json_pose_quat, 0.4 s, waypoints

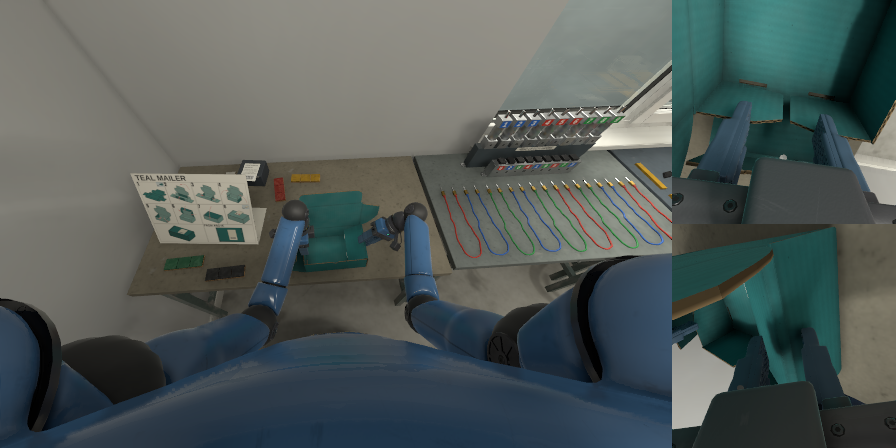R 494 -144 85, -2 68 -73, 2 -73 -68, 31. L 493 89 83, 1 0 -100, -100 -3 -1, 55. Base. Camera 96 -6 858, 53 -4 -85, -7 -100 0
{"right": {"position": [0.494, -0.144, 0.085], "rotation": [0.366, -0.930, -0.012, 0.004], "gripper": 0.031}, "left": {"position": [0.493, 0.089, 0.083], "rotation": [0.003, -0.717, 0.697, -0.004], "gripper": 0.055}, "base": [0.000, 0.000, 0.000]}

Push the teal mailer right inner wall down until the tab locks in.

{"right": {"position": [0.496, -0.136, 0.064], "rotation": [0.240, -0.971, -0.018, -0.014], "gripper": 0.030}, "left": {"position": [0.491, 0.090, 0.072], "rotation": [-0.003, -0.717, 0.697, 0.001], "gripper": 0.054}}
